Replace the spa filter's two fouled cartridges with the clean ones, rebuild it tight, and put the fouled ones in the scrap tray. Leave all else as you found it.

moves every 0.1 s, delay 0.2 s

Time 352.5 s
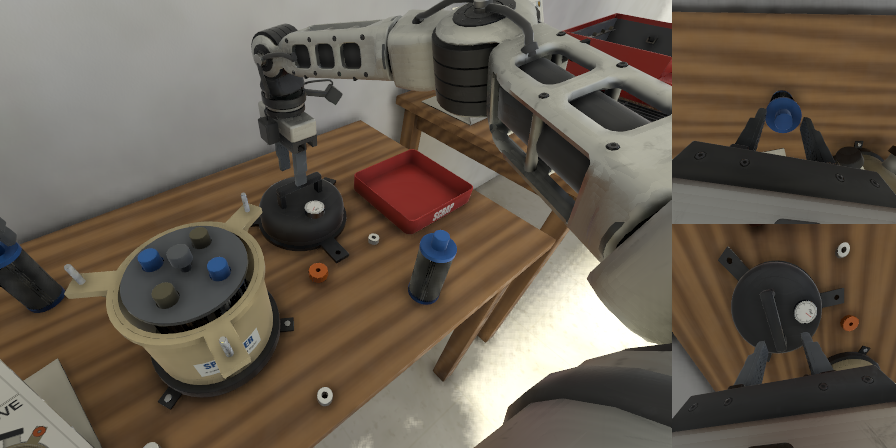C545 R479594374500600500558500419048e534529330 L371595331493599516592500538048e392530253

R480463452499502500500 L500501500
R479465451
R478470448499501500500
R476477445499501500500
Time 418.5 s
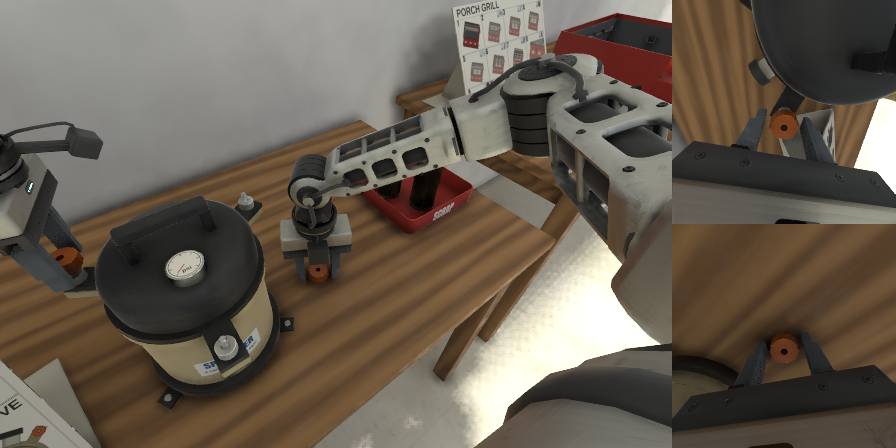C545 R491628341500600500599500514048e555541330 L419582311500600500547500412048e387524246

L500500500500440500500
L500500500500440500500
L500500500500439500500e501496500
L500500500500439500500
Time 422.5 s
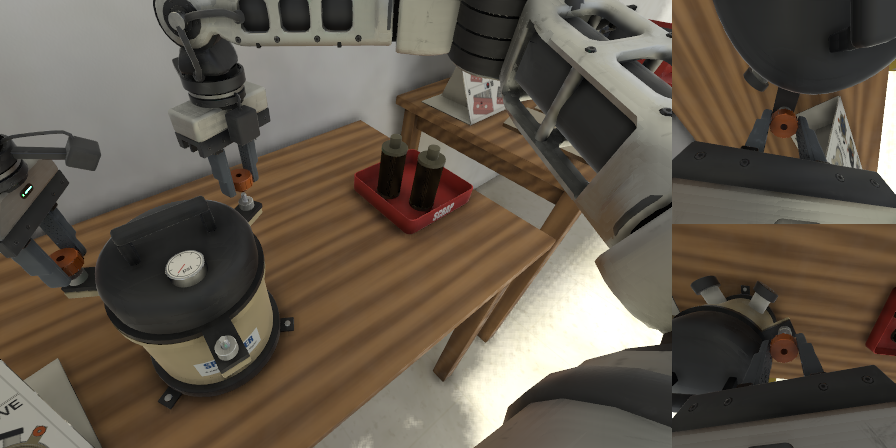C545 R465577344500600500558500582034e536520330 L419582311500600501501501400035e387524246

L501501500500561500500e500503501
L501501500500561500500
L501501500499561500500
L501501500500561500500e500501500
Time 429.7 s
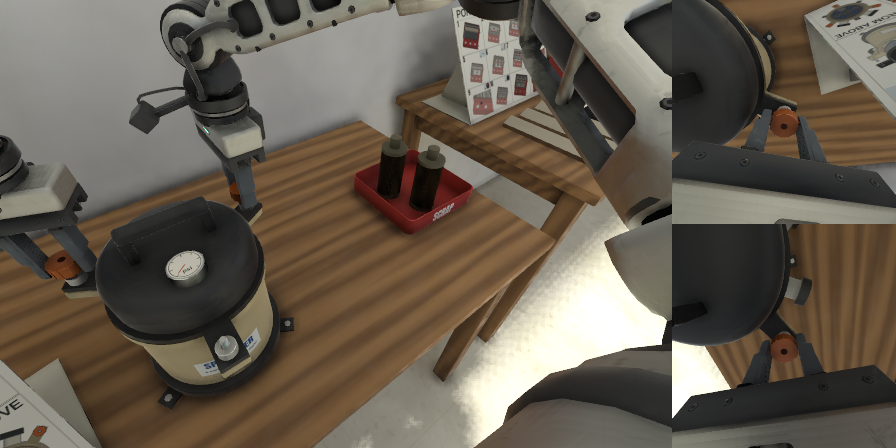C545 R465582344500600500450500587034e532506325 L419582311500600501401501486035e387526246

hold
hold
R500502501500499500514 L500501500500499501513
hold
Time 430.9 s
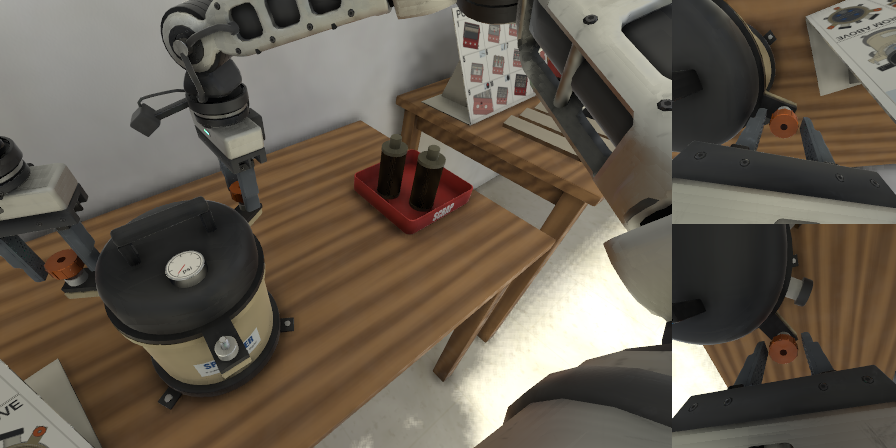C545 R465582344500600500431500572048e531507325 L419582311500600500407500463048e387526246

R501500500500439500500 L500500500500439500500
R500500500500439500500 L500499500500439501500
R500500500500440500500e502505502 L500500500500440500500
R500499500500440500500 L500500500500440500500
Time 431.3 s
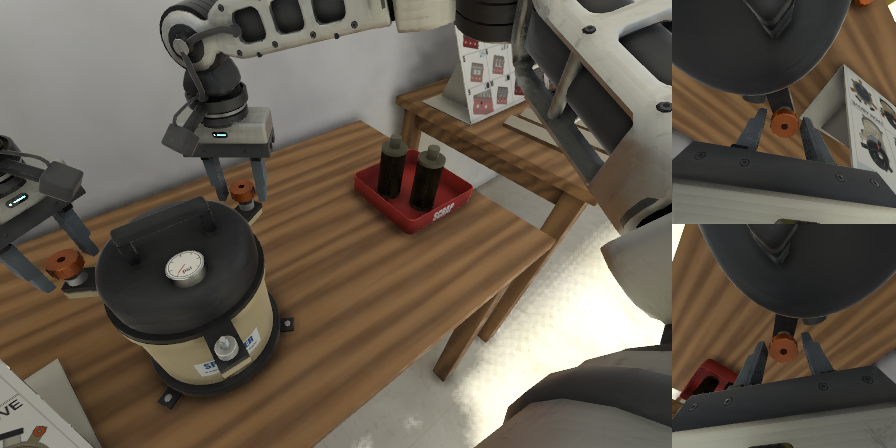C545 R465582344500600500400500491048e533511327 L419582311500600500471500404048e387524246

R500500500500439500500 L500500500500439500500e501495500
R500501500500439500500 L500501500500439500500
R500500501500440501500 L500500500500440500500
R500499500499440500500e502504502 L500500500500440500500e501497499
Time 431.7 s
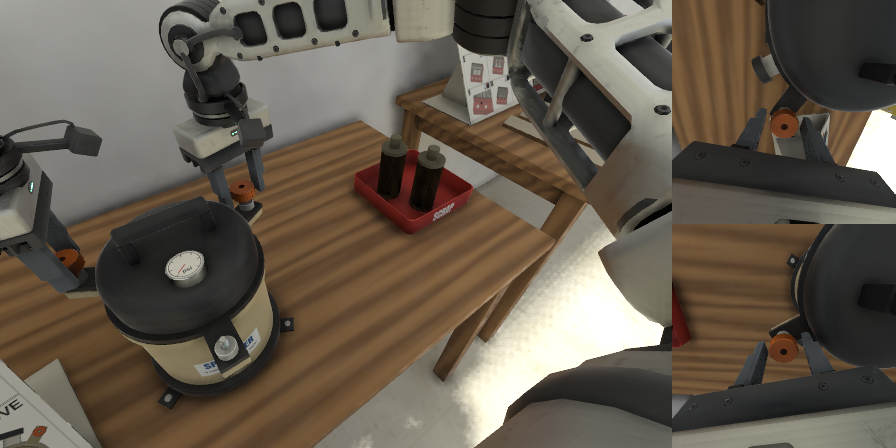C545 R465582344501600500436501423048e534514328 L419582311500600500547500412048e387523246

R500500500500439500500 L500500500500439500500
R500500499500439500500 L500500500500439500500e501494500
R500500500500440500500 L500500500500439500500
R500499500500440500500 L500499500500440500500
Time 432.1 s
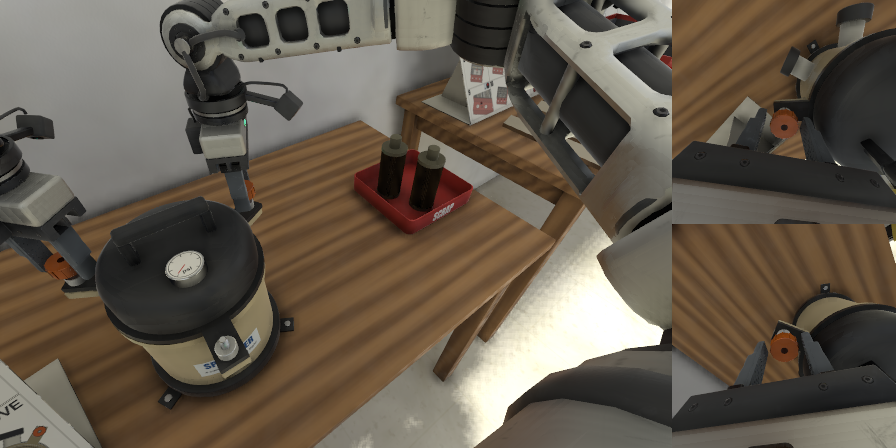C545 R465582344500600500530500405048e535516329 L419582311500600500600500492048e388522246

R500500500500439500500 L500500500500440500500e501495500
R500500500500439500500 L500500500500439500500
R500500500500440500500 L500500500500439500500
R500500500500440500500e500502500 L500500500500439500500e501495500
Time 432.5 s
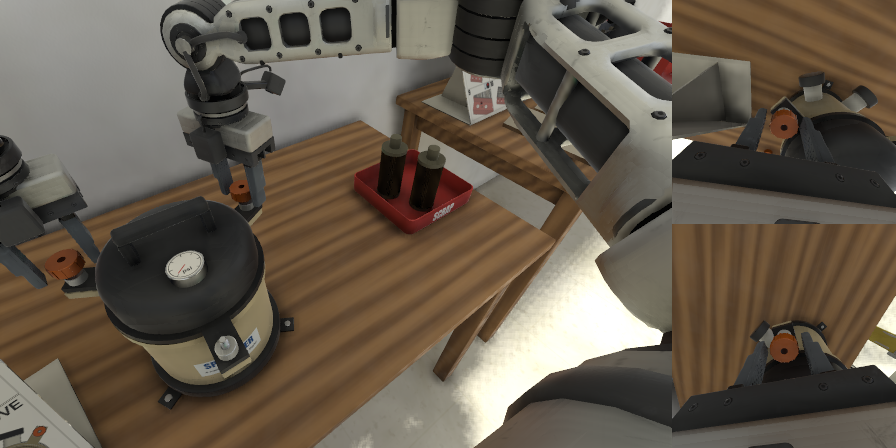C545 R465582344500600500593500464048e535519329 L419582311500600500569500573048e388520246

R500500500500439499500 L500500500500440501500
R500499500500439500500 L501499500500440501500
R500500500500443500500 L500500500501443500500e501494500
R500500500500464500500 L500500500501464500500
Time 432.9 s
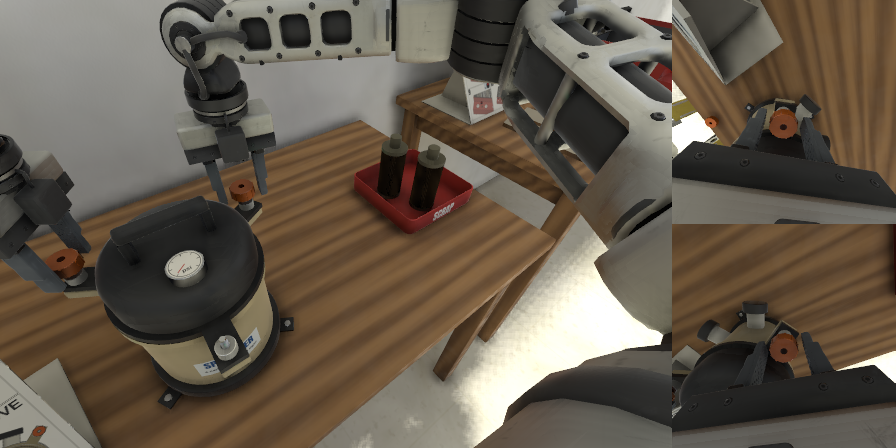C545 R465581344500600500587500550048e535520330 L419582311500600500487500599048e388518246

L500500500500487500500
R500501500500498500500
hold
R500500500
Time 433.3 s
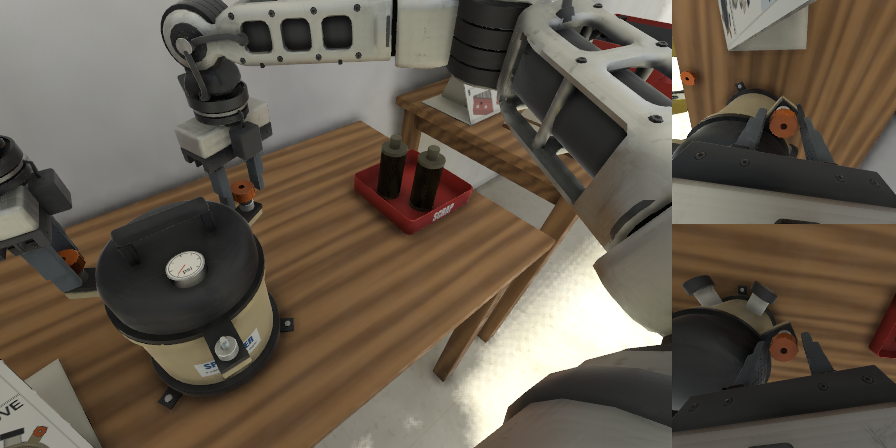C545 R465582344500600500558500581048e536522330 L419582311500600500446500584048e389517246

R500500500500500500460 L500500500500500500460
R500500500500500500460 L500500500500500500460
R500500500500500500460 L500500500500500500460
R500500500500501500490 L499500500500500500490
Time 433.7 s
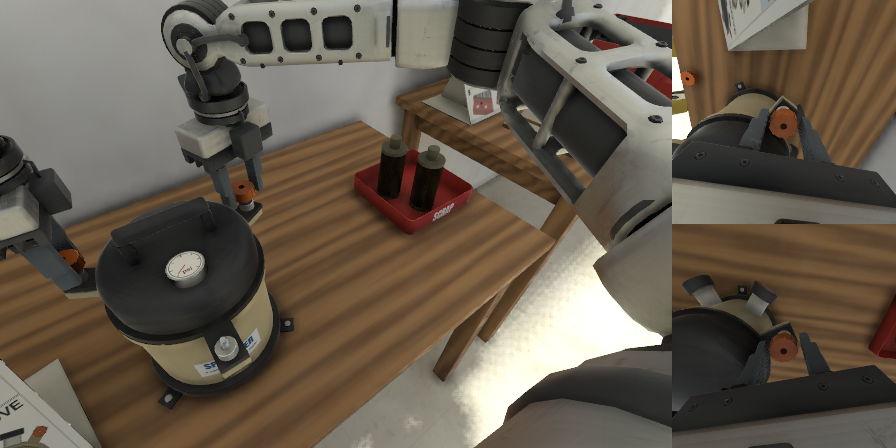C545 R465582344500600500558500582034e536522330 L419582311500600500446500584035e389517246

R500500500500505500490 L499500500500504500490
R500500500500525500490 L500500500500525500490
R500500500500547500500 L500500500500547500500
R500500500500558500500 L500500500500558500500e499503499
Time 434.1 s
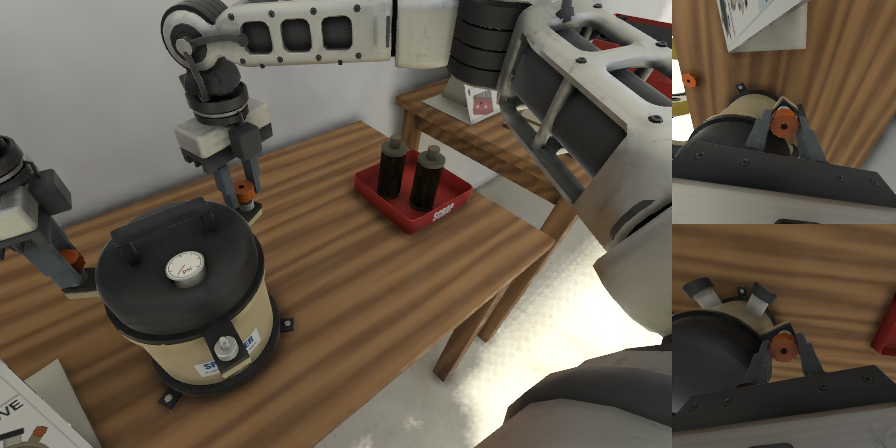C545 R465582344500600500563500577034e536522330 L419582311500600500452500588034e389517246

R500500500500560500500e497494499 L500500500500560500500
R500500500500561500500 L500500500500561500500
R500500500500561500500 L500500500500561500500
R500500500500560500500 L500500500500561500500
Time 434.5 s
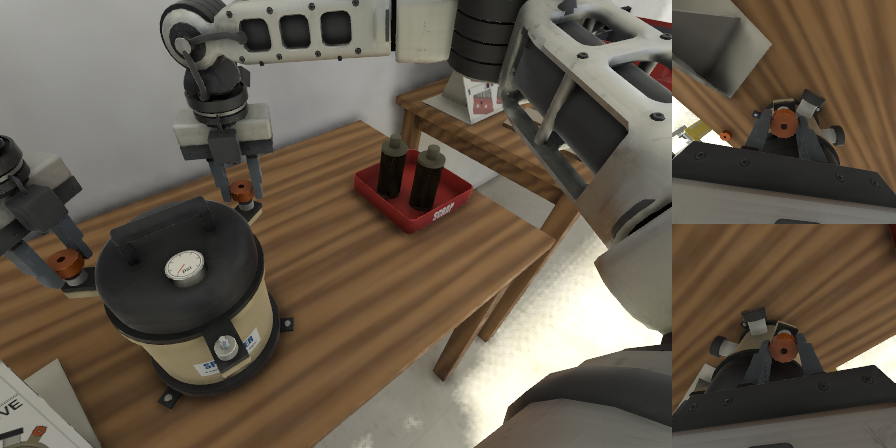C545 R465582344500600500600500504034e535521330 L419582311500600500533500594034e388518246

R500500500500560500500e498493498 L500500500499561500500e499503500
R500500500500561500500 L500500500499560500500
R500500500500561500500 L500500500499560500500
R500500500500561500500 L500500500499561500500e500504501
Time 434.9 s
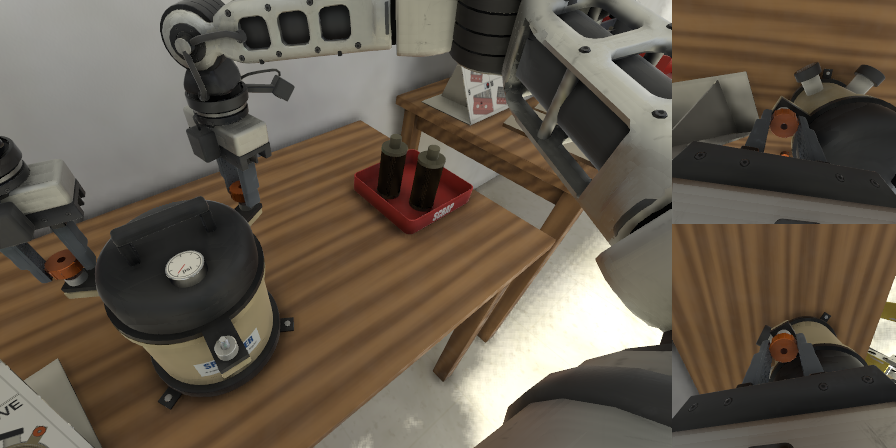C545 R465582344500600500566500425034e535518329 L419582311500600501594500533034e388521246

R500500500500561500500 L500500500499561500500
R500500500500561500500 L500500500499561500500e500501500
R500500500500560500500 L500501500499561500500
R500500500500560500500e497490497 L500501500499561500500
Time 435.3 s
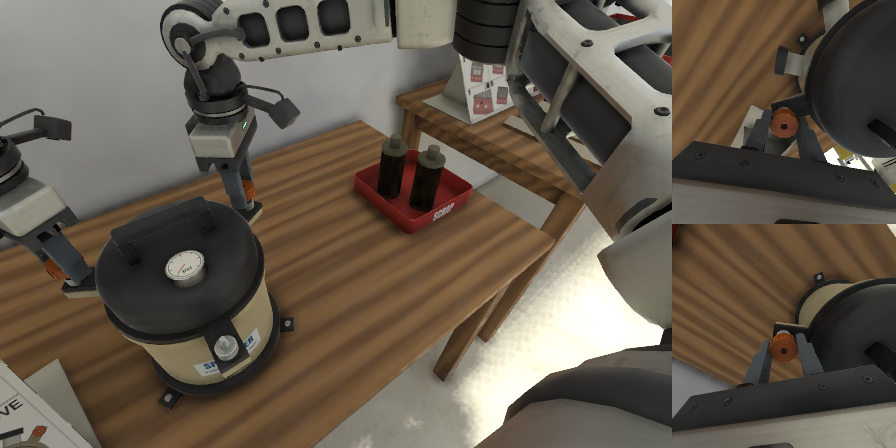C545 R465582344500600500483500402034e535516329 L419582311500600501585500447034e387523246

R500500500500561500500 L500501500499560500500
R500500501500561500500 L500501500499560500500e500501500
R500500501500561500500 L500501500499561500500
R500500501500561500500 L500501500499561500500
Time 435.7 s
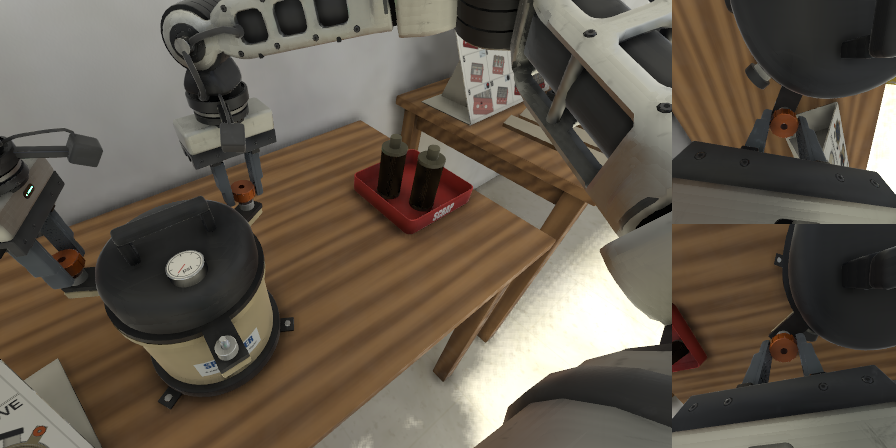C545 R465582344500600500413500452034e534513328 L419582311500600501513501401034e387524246

R500500501500561500500 L500501500499561500500e500502500
R500500500500560500500 L500501500499561500500
R500500500500560500500 L500501500500561501500
R500500500500561500500 L500501500500560501500e500501500
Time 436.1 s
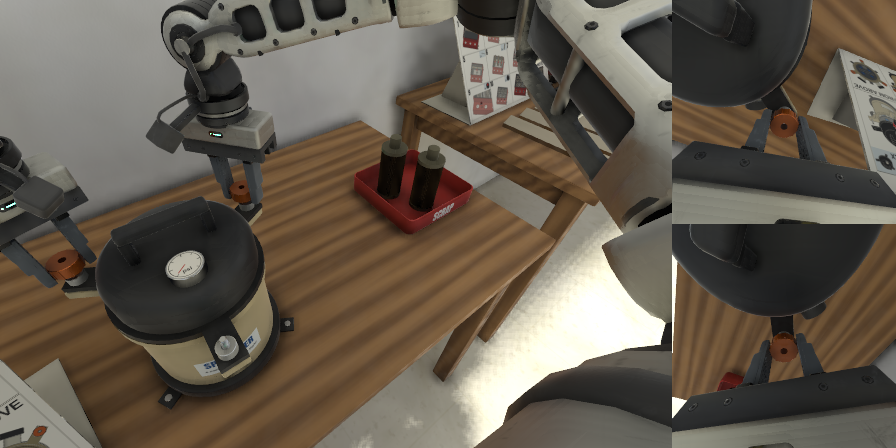C545 R465582344500600500407500538034e533510327 L419582311501600500430501428034e387525246

R500500500500557500500e494488494 L500501500500556500500
R500500501500536500500 L500501500500536501500
L500501500500514501500
R500500500500502500500
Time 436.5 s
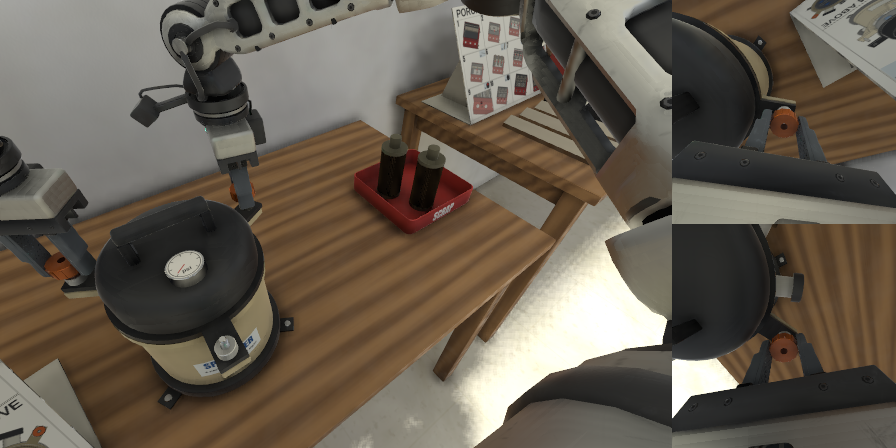C545 R465582344500600500459500591034e531506325 L419582311501600500400501496034e387526246

hold
hold
R500500500500500500514 L500501500500500501514
hold
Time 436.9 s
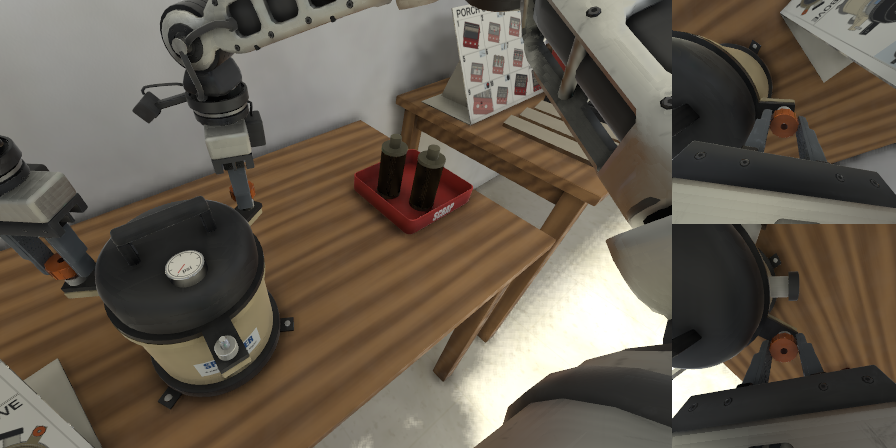C545 R465582344500600500470500595034e531505324 L419582311500600500400500508034e387526246

hold
hold
R500500500500496500500 L500499500500496500500
R500500500500475500500 L500499500500476500500
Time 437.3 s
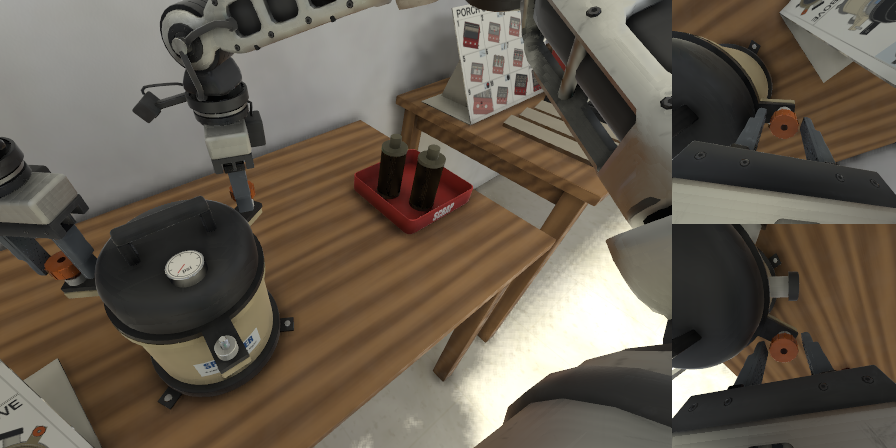C545 R465582344500600500470500595048e531505324 L419583311500600500400500508048e387526246

R500500500500453500500 L500500500500455500500
R500500501500442500500 L500500500500444500500e500496499
R500500500500440500500 L500500500500442500500
R500500500500439500500 L500500500500442500500
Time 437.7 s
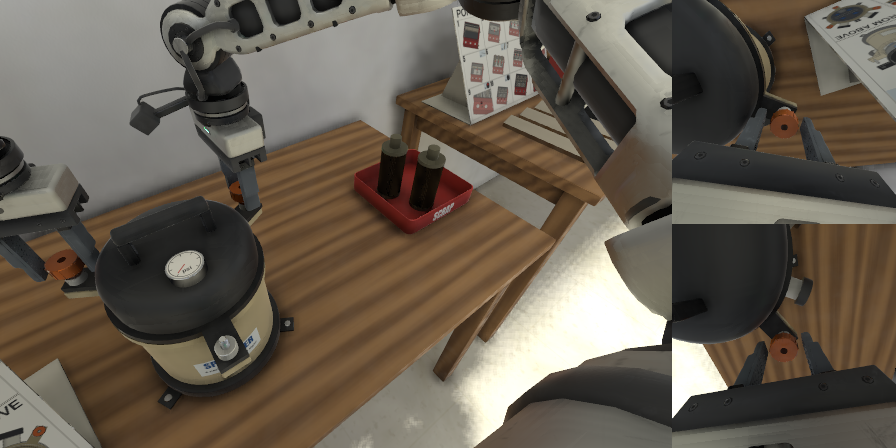C545 R465582344500600500431500572048e532506325 L419583311500600500406500465048e387526246

R500500500500439500500 L500500500500442500500
R500500500500439500500 L500500500500442500500e500495499
R500501500500440500500 L500500500500442501500
R500500500500440500500 L500499500500442501500
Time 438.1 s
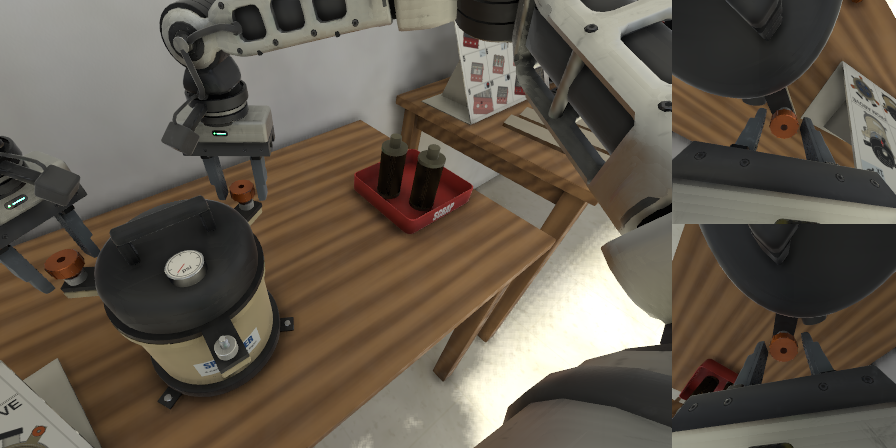C545 R465582344500600500400500491048e533511327 L419582311500600500465500406048e387525246

R500500500500439500500e501506502 L500500500500442500500
R500500500500439500500 L500500500500442500500
R500500500500440500500 L500500500500442500500e501494500
R500500500500440500500 L500500500500443500500
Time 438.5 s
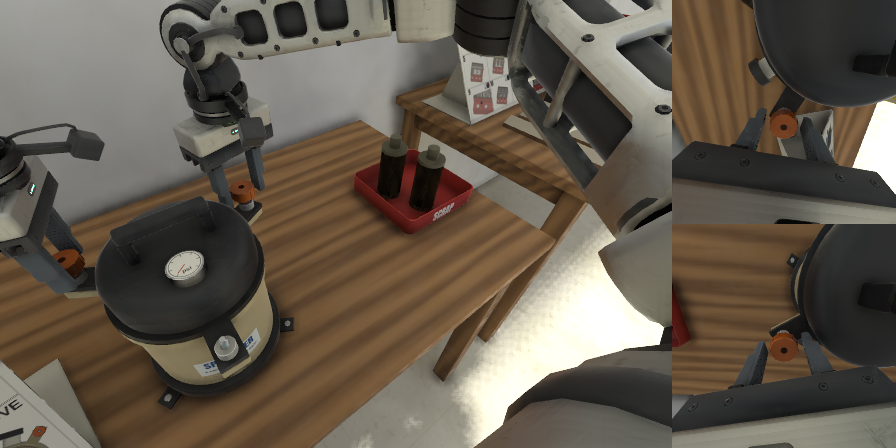C545 R465582344500600500445500417048e534514328 L419583311500600500548500412048e387524246

R500500500500439500500 L500499500500443500500
R500500500499439500500e501504501 L500500500500442500500
R500500500499440500500 L500500500500442500500
R500500500500440500500 L500500500500442500500e501494500
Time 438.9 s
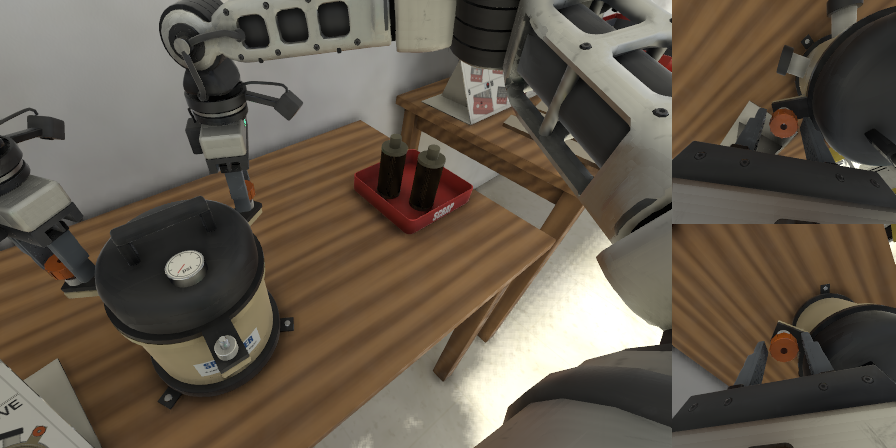C545 R465582344500600500530500405048e535517329 L419582311500600500598500478048e387522246

R500500500500439500500 L500500500500442500500
R500500500500439500500 L500500501500442500500
R500500500500440500500 L500500500500442500500e501496500
R500500500500440500500 L500500500500442501500
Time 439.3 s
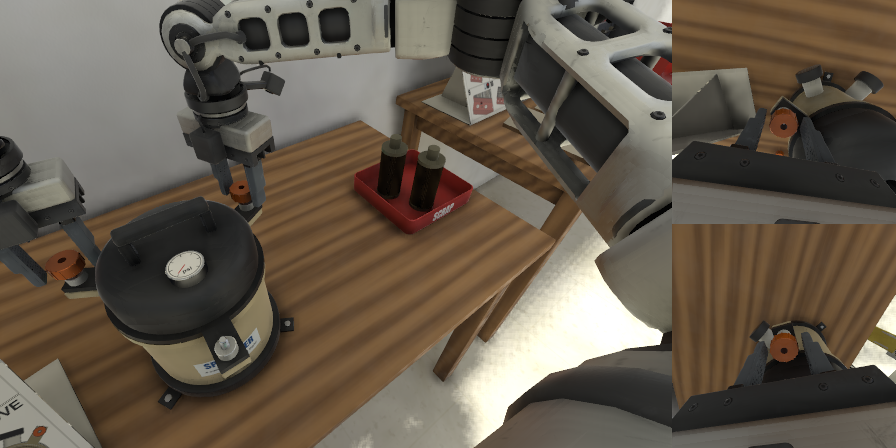C545 R465582344500600500593500464048e535519329 L419583311500600500581500559048e388521246

R500500500500439500500 L500499500500446501500
R500500500499439500500e500500500 L500500500500466500500
R500500500499444500500
R500500500500464500500 L500500500500498500500
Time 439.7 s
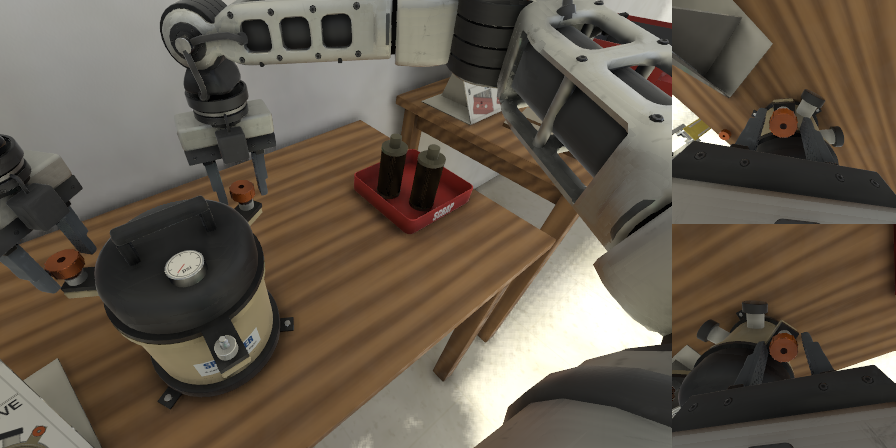C545 R465582344500600500587500550048e536522330 L419582311500600500514500599048e388519246

R500500500 L500500500
hold
R500500500500500500500
R500500500
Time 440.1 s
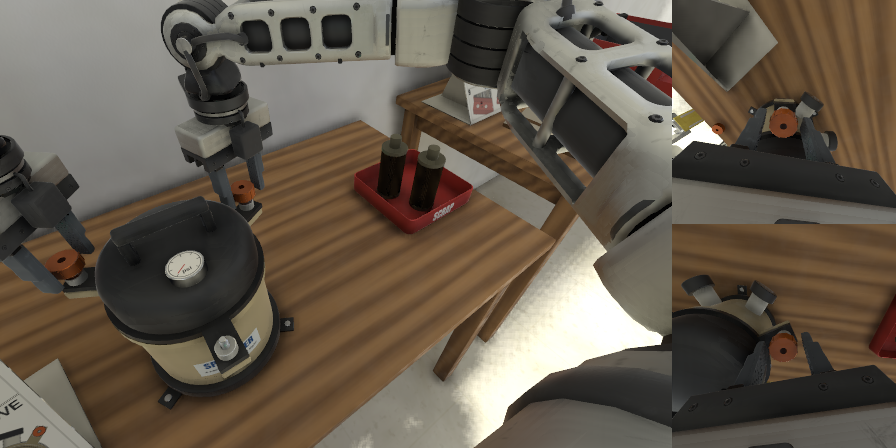C545 R465582344500600500558500581048e536522330 L419582311500600500509500600048e388519246

hold
R500500500500500500460 L500500500500500500460
R500500500500500500460 L500500500500500500460
R500500500500500500463 L500500500500500500460
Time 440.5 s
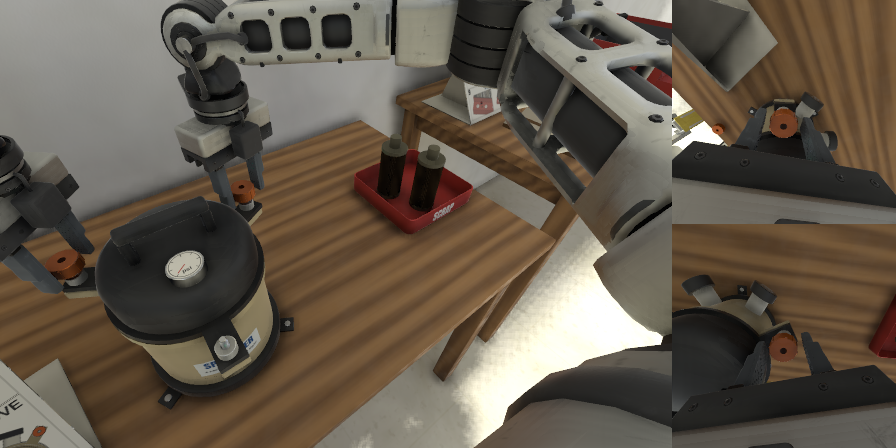C545 R465582344500600500558500582048e536522330 L419582311500600500510500600048e388519246

hold
R500500500500504500500 L500500500501504500500
R500500500500525500500 L500500500501523500500e500499500
R500500500500548500500 L500500500500544499500
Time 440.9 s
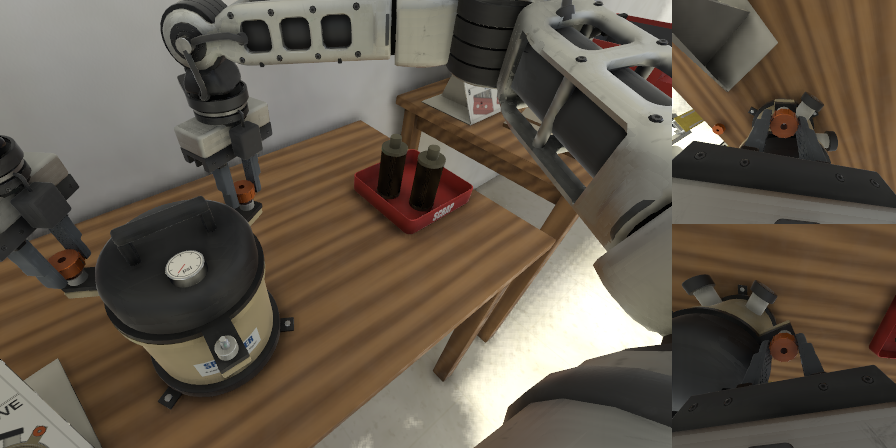C545 R465582344500600500558500581035e536522330 L419582311500600500510500599035e388519246

R500500500500558500500 L500500500500555499500
R500500500500560500500 L500500500500557499500e499504500
R500500500500561500500 L500500500500557499500
R500500500500561499500 L500500500500557499500
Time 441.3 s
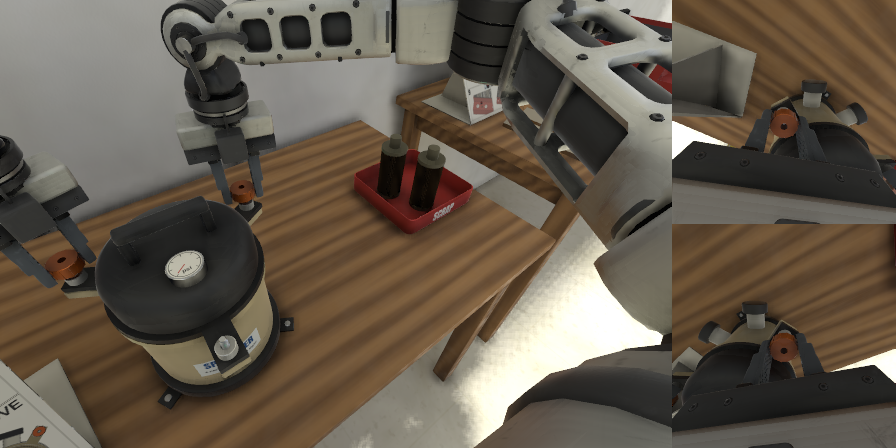C545 R465582344500600500596500527035e536521330 L419582311500600500568500574035e388520246

R500500500500560499500 L500500500500557499500e499502499
R500500500500560500500 L501500500500557499500
R500500500500561500500e499491498 L501500500500557500500
R500500500500561499500 L501500500499557500500
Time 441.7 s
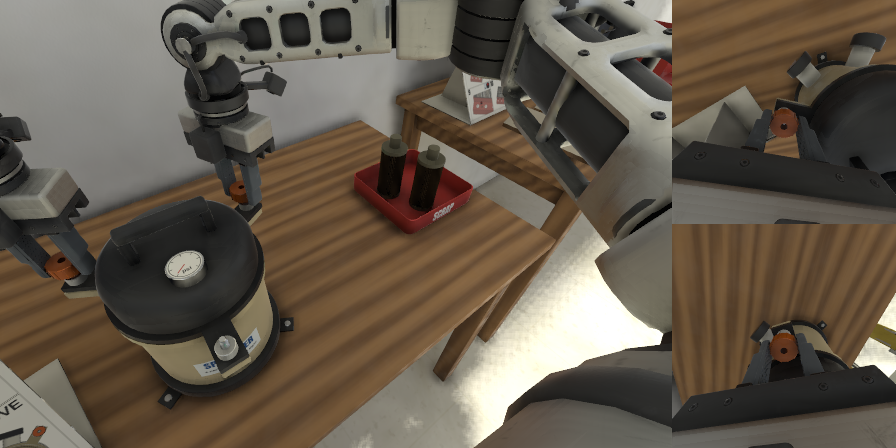C545 R465582344500600500581500442035e535519329 L419582311500600501600500499035e387521246

R500500500500561499500 L501500500499557500500
R500500500500561500500 L501500500499557500500e500504501
R500500500500561500500 L501501500499557500500
R500501500500560500500 L501501500499557500500e500501500
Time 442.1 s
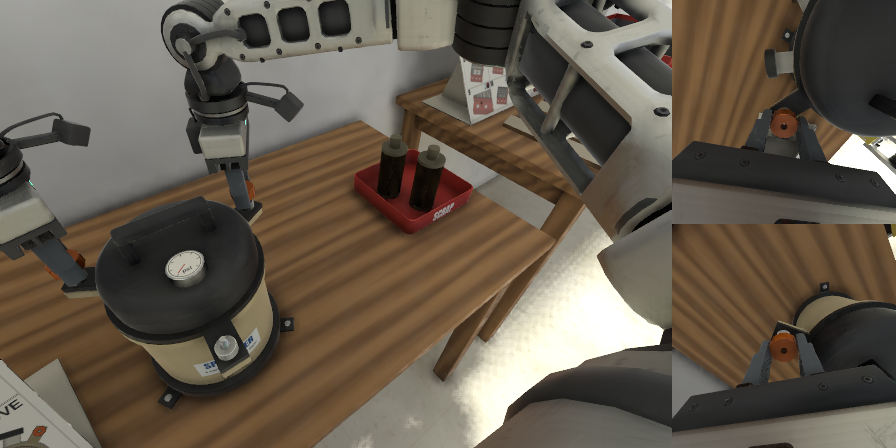C545 R465582344500600500505500400035e535517329 L419582311500600501566501425035e387523246

R500501500500560500500 L501501500499557500500
R500501500500561500500 L501501500499557500500
R500501500500561500500e496491497 L501501499499557500500e500502501
R500501500500561500500 L501501499499557500500
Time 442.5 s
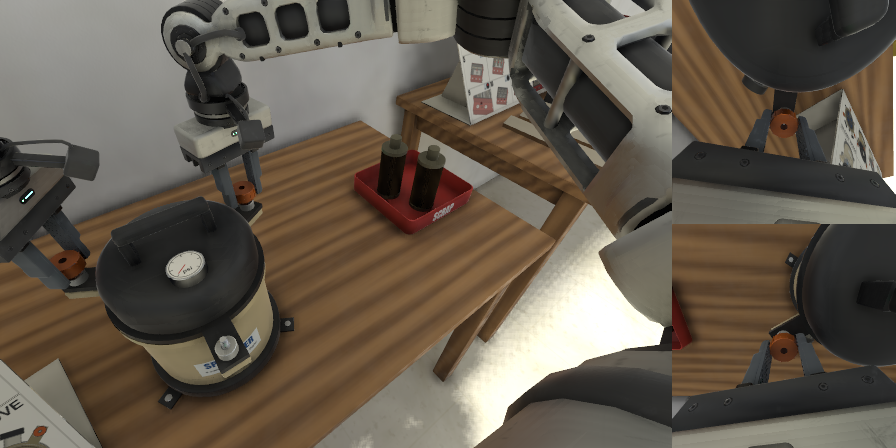C545 R465582344500600500426500433035e534514328 L419583311500600501489501401035e387525246

R500501500500561500500 L501501499499557500500
R500501500500560500500 L501501499499557501500e501500501
R500501500500560500500 L500501499499558501500
R500501500500561500500e495490496 L500501499499555501500
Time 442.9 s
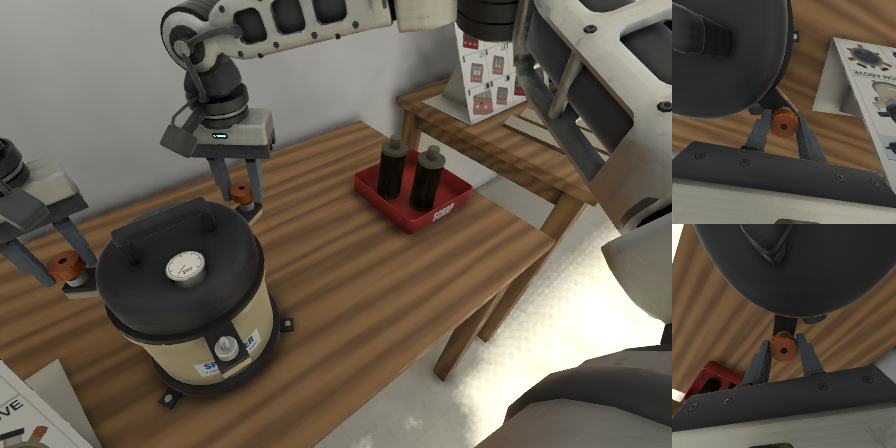C545 R465582344500600500401500516035e533511327 L419583311501600501419501441035e387526246

R500501500500561500500 L500501500500536500500
R500501500500557500500 L500501501500515500500
R500501500500536500500
R500501500500513500500
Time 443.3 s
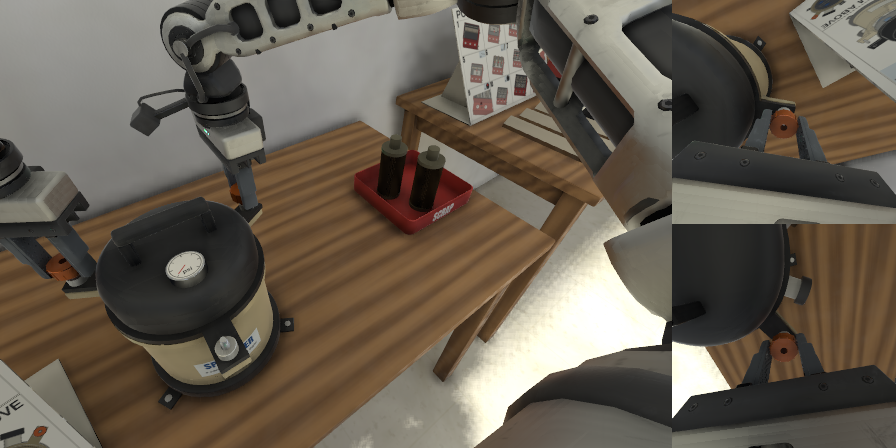C545 R465582344500600500450500587035e532507325 L419583311500600500400500497034e387526246

hold
R500501500500500500500
R500501500500500500513 L500500500500502500514
hold
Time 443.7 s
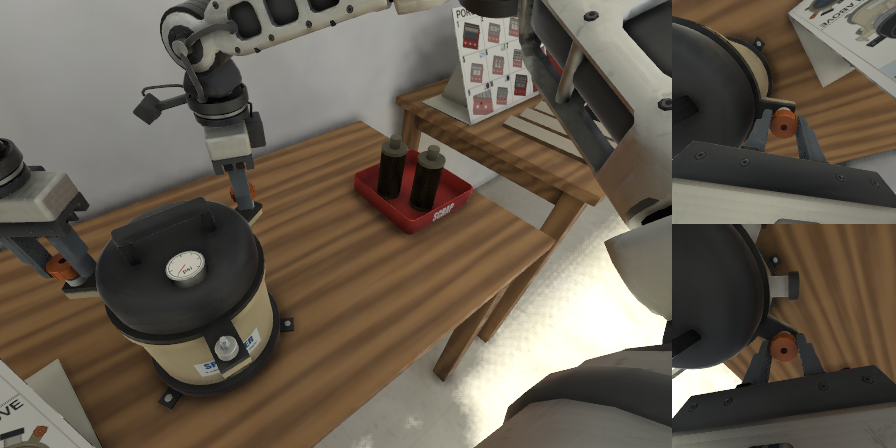C545 R465582344500600500470500595035e531506325 L419583311500600500400500497034e387526246

hold
L500500500
R500499500500496500500 L500498500
R500499501500475500500 L500488500
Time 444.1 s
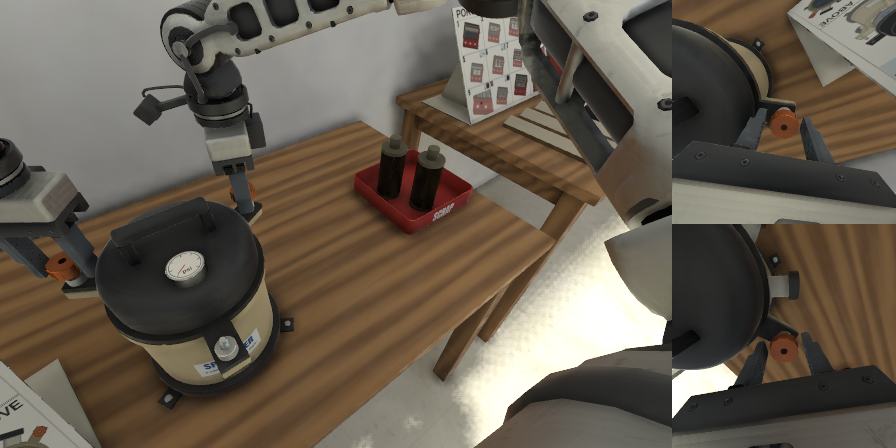C545 R465583344500600500470500595048e531506325 L419583311500600500400500499048e387526246

R500500501500453500500 L500477499500499500500
R500500500500442500500 L502474492500492500500
R500500500500440500500 L505477482500483500500
R500500500500439500500 L511479467500473500500
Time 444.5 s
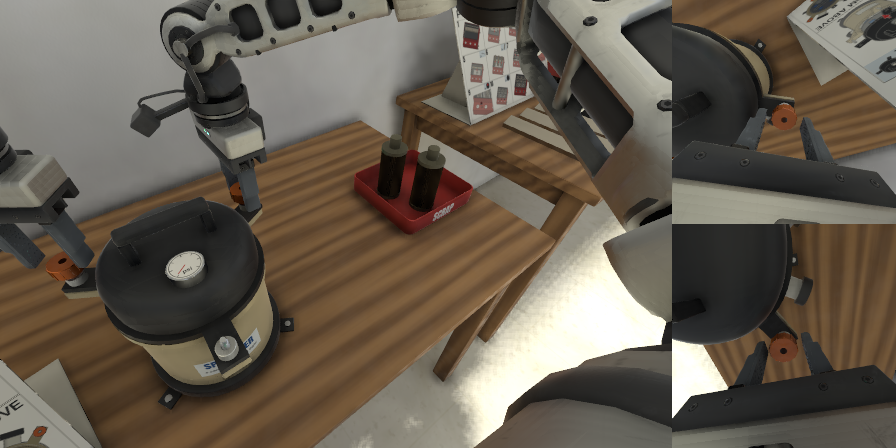C545 R465583344500600500431500572048e532508325 L419576310500600500400500497048e387524246

R500500500500439500500e502506502 L517483456500465500500e489487474
R500500499500439500500 L522495452500462500500e490490475
R500499500500440500500 L526508454499462500500e492496481
R500500500500440500500 L530521458499461500500e495502490
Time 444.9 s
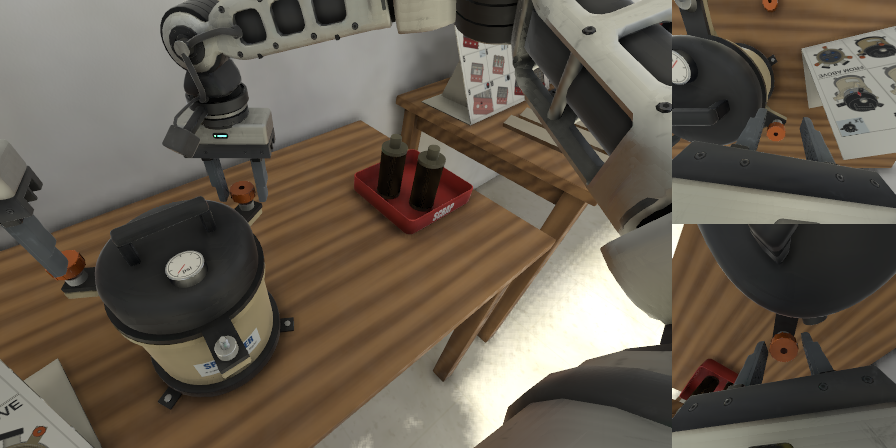C545 R465582344500600500400500491048e533511327 L424568295500600501410500456048e383519238

R500501501500439500500 L533531462499459500500e498507499
R500501500499439500500 L534539466500458499500e501510506
R500500500499440500500 L533543471500458499500
R500500500500440500500 L532546474500458500500
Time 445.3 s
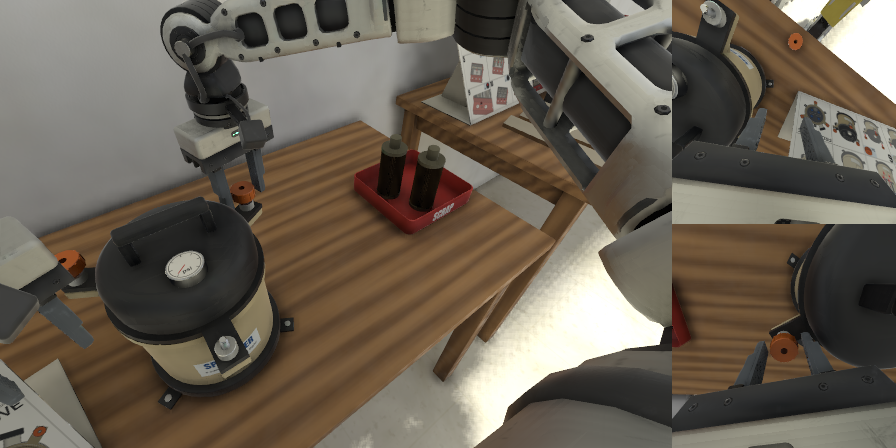C545 R465582344500600500445500417048e534514328 L437578278499600501449500414048e381519233

R500500500500439500500 L531548478500458500500
R500500500500439500500 L530549481500459499500
R500500500500440500500 L527548484500461499500
R500500500500440500500e501504501 L519539488500470500500
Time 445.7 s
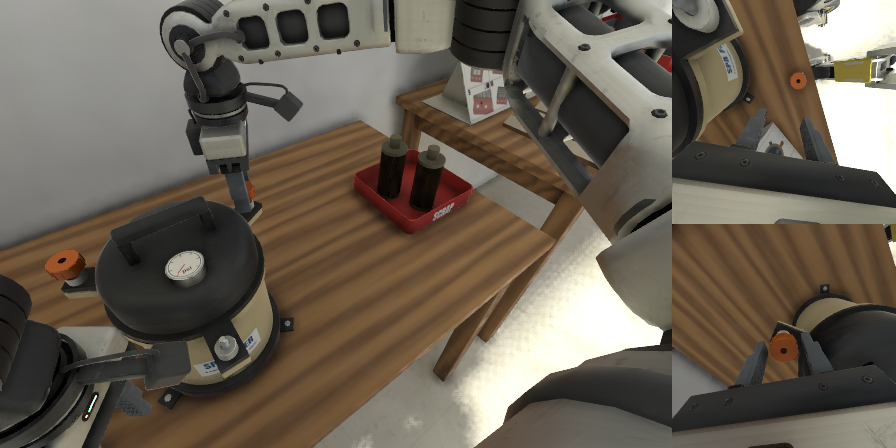C545 R465582344501600500530500405048e535517329 L451598267499600501508501400048e384527241

R500500500500439500500 L511529493500480500500
R500500500499439500500 L505516498500490500500
R500500500499440500500
R500500500500440500500e500501500 L500500500500499500500
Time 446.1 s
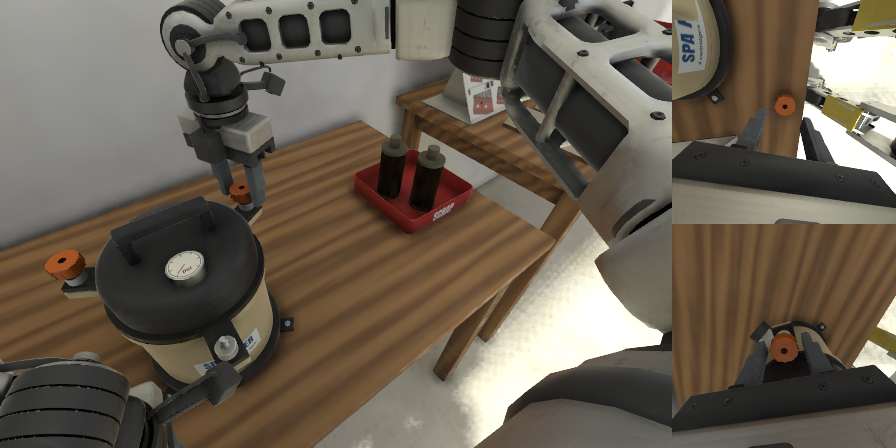C545 R465582344500600501588500453048e535520329 L458613263500600500543500410048e389541248

R500500500500439500500
R499500500500439500500
R500501500500444500500
R500500500500464500500
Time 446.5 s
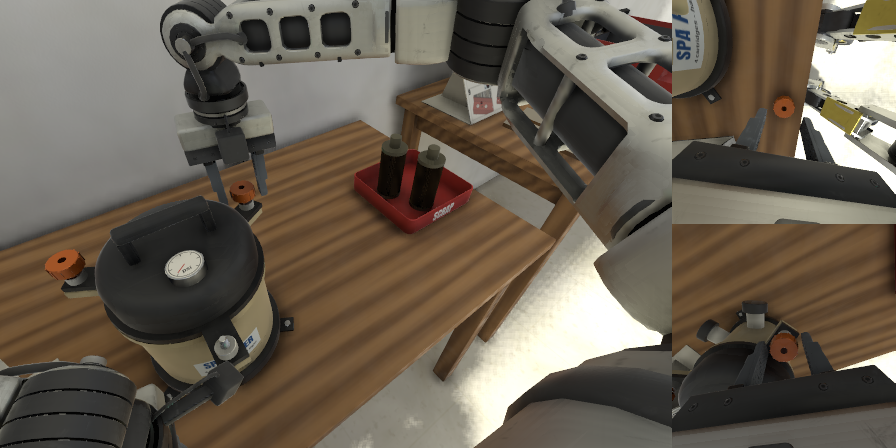C545 R465582344500600500587500550048e535521330 L458614263500600500547500411048e389542249

hold
R500500500500498500500
hold
L500502500
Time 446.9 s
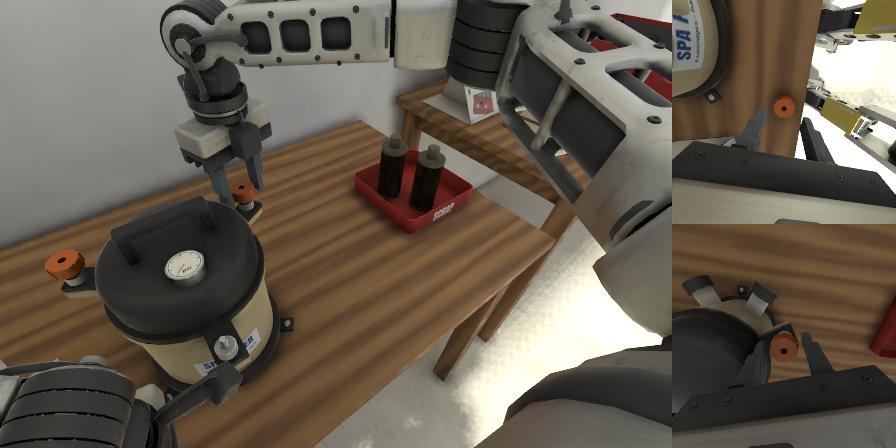C545 R465582344500600500558500581048e535522330 L458614263500600500546500411048e389542249

L499511500
L500520500e501510500
L500525500e503512501
L500525500e503513500
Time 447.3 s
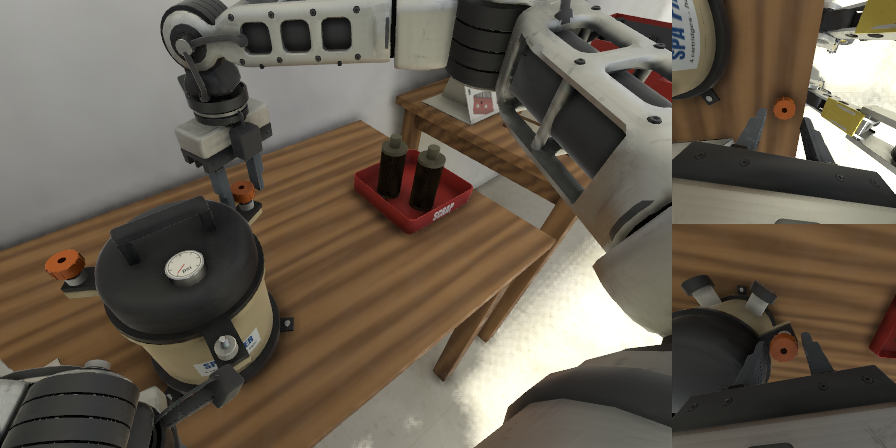C545 R465582344500600500558500581048e536522330 L458617263500600500546500411048e389543249

L500520500e503511500
L500513500
L500506501
hold
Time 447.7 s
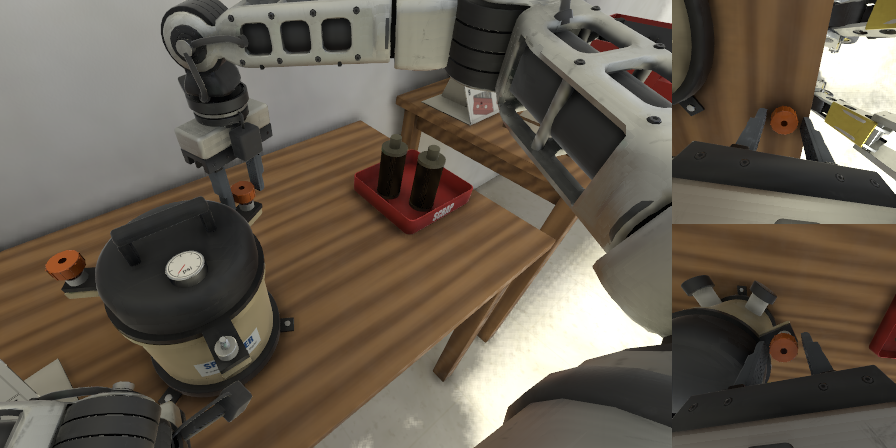C545 R465582344500600500558500581048e536522330 L458627263500600500546500411048e391549249

hold
R500500500500500500460 L500500500500500500460
R500500500500500500460 L500500500500500500460
R500500500500500500461 L500500500500500500460
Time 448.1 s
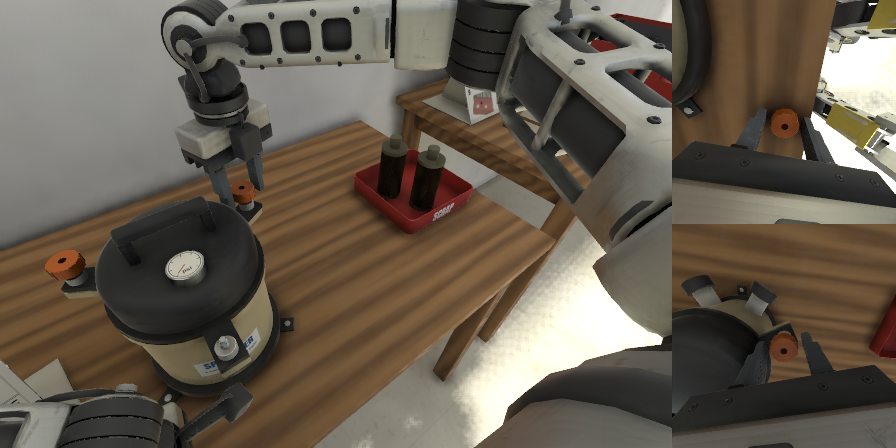C545 R465582344500600500558500581048e536523330 L458628263500600500546500411048e391550249

R500500500
R500500500500504500500 L500497500500498500500
R500500500500525500500 L501484500500489500500
R500500500500547500500 L501470501500478500500
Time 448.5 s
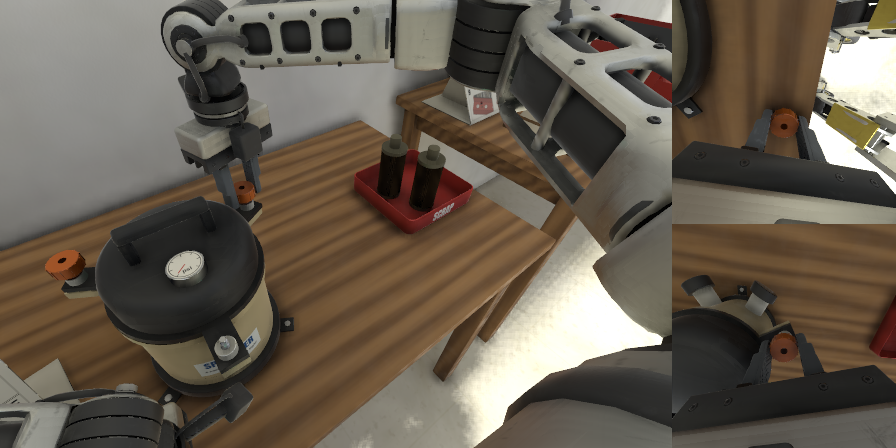C545 R465582344500600500559500581035e536523330 L458628263500600500547500412034e391550249

R500500500500558500500e499494499 L502458503500464500500
R500500500500560500500 L502452505500453500500
R500500500500561500500 L504450508500447500500e499482504
R500500500500561500500 L505450511500446500500e503480508
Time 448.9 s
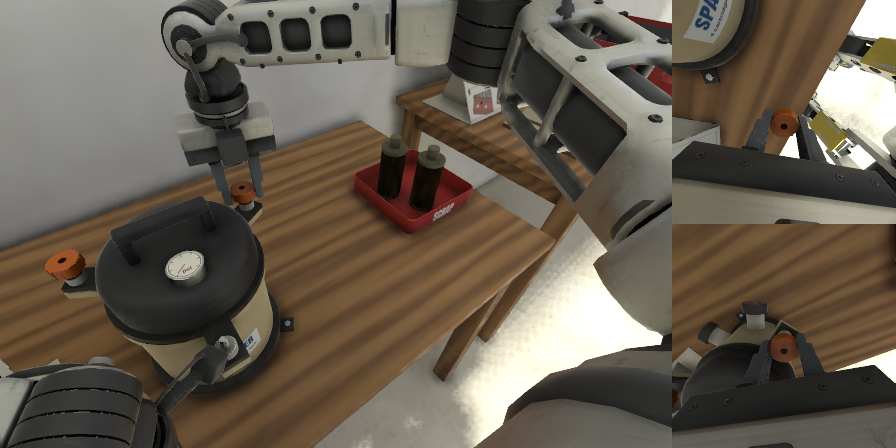C545 R465582344500600500596500526035e535521330 L459613263500600500578500437034e389546248

R500500500500560500500 L508451514500446500500e506477512
R500500500500560500500 L509452516500446500500
R500500500500561500500 L510453519500446500500
R500500500500561500500 L511455521500447500500
